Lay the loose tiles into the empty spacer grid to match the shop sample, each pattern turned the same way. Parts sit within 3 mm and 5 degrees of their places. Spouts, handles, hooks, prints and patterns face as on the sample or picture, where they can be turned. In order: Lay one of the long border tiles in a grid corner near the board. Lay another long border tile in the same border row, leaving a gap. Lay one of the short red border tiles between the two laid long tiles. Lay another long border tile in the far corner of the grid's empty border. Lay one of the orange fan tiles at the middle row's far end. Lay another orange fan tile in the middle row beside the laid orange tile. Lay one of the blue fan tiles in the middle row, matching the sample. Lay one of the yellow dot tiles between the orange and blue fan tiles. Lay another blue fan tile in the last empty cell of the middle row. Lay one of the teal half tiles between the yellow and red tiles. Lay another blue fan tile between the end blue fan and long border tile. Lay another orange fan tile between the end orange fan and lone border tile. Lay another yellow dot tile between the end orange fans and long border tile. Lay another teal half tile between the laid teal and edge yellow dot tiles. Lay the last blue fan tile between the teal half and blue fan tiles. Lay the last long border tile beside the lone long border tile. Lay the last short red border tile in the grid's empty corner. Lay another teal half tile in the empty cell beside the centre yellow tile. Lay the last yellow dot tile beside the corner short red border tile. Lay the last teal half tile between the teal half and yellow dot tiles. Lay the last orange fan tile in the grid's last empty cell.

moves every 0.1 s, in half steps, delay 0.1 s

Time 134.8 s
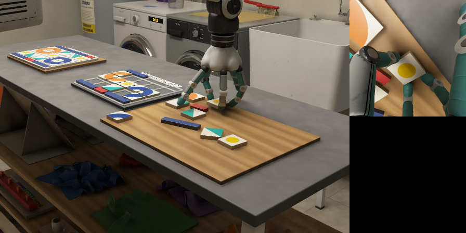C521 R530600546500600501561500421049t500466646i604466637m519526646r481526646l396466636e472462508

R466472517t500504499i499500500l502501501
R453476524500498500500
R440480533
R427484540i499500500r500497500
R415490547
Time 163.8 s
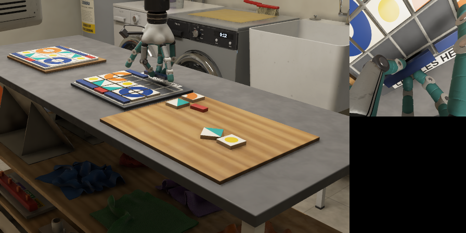C521 R486596598500600500575500566019t500482647i602467638m511514647r490514647l399467638e447464534

R500500500501502501500
hold
hold
hold
hold
hold
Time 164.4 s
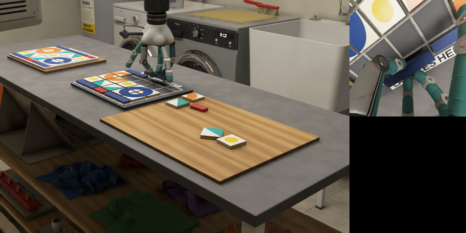C521 R486596599500600501576500565019t500482647i602467638m511514647r490514647l399467638e447465535

R501498496m500497499r499496499
hold
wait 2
R500506497
R500514497t500504498m500498499r500497499
R500518497t500501500m500499500r500499500
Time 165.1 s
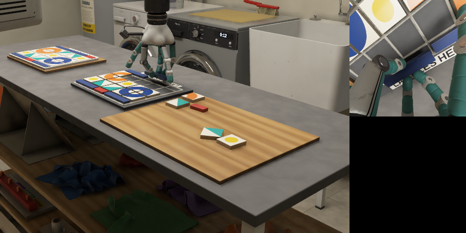C521 R486597599500600501576500565020t500482647i602467638m511514647r489514647l399467638e447465535

R501514499t500499500m501500500r500501500
R501508499m501501500r499501500
Rt500499500
Rm501501500r499501500
Rt500497500m502503500r498502500
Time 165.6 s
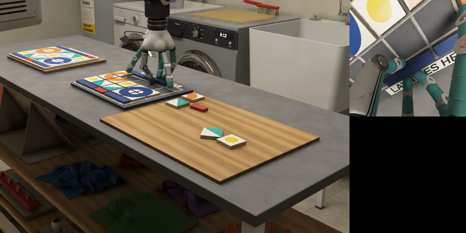C521 R487600599500600501576500565022t500480647i602467638m511515647r489515647l399467638e447468535

Ri505499496r498503500l495498497
Rt500498499i508498494l492497494
Ri508497493l491497494
R500496497i506498495l494498495
R500480497i504499497l496499496
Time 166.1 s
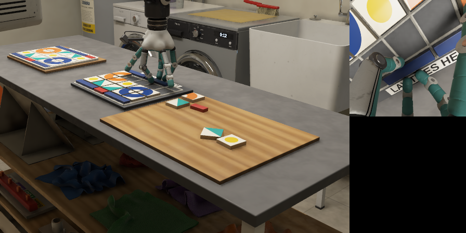C521 R487600599500600501576500565029t500478647i609465633m513518647r487518647l392465633e447468535

R507466499m500500499
R544472510i501500499
R578490522l498500499
R562508515i502499498l499500500
R525514503
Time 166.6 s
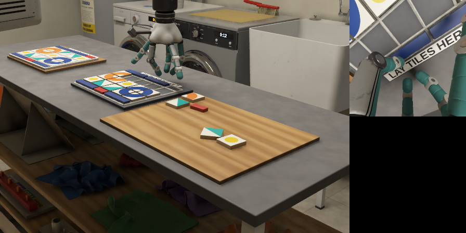C521 R495596602500600501576500565029t500478646i611464631m513518646r486518647l388464629e450471534

R501512499
R497506497i501500499
R496502496
R496500493
R496498493
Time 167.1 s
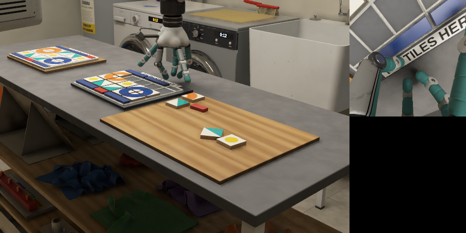C521 R498599602500600501576500565029t500478646i613464629m513518646r486518647l387464629e451475534

R494498494
R493498493
R493496493
R497486494
R497478497
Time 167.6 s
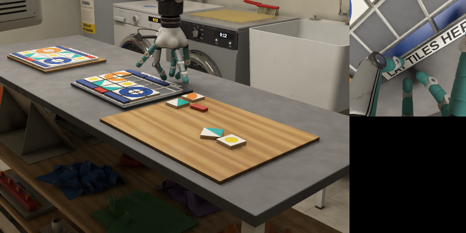C521 R496599601500600501576500565029t500478646i613464629m513518646r486518647l387464629e451473534

R483484494
R466492491
R458498488
R459498490
R472498491
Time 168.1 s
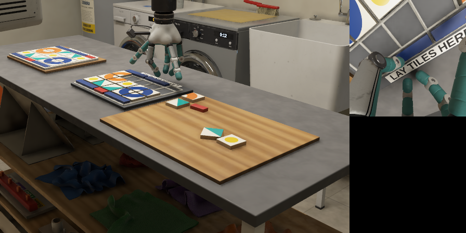C521 R490596600500600501576500565029t500478646i613464629m513518646r486518647l387464629e448467534

R487498496
R497498497
hold
hold
R507498482500498500500
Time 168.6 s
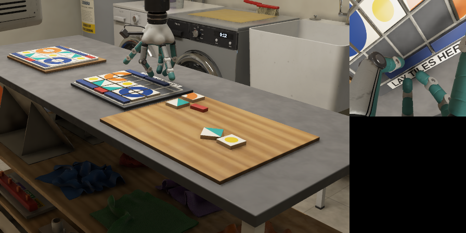C521 R487596599500600501576500565029t500478646i613464629m513518646r486518647l387464629e447464534

R516498465
R529492444500496500500
R539486428500496500500
R546486413500496500500
R550488403500496500500
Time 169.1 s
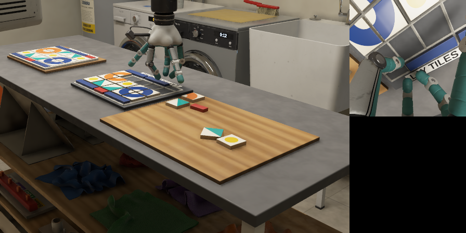C521 R493595587500600501574500567029t500478646i613464629m513518646r486518647l387464629e450459530

R552490399500494500500
R550492400
R550498400499496499500
R550502403499496499500
R548506409500494500500
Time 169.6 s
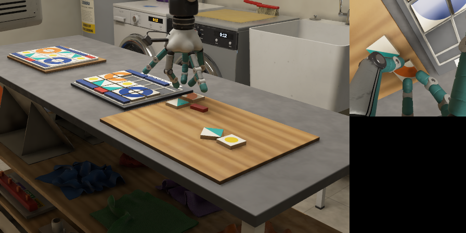C521 R507593560500600501571499571029t500478646i613464629m513518646r486518647l387464629e459451517

R542508420500494500500
R532508435
R523508452499498499500
R514504472499498499500
R507502485
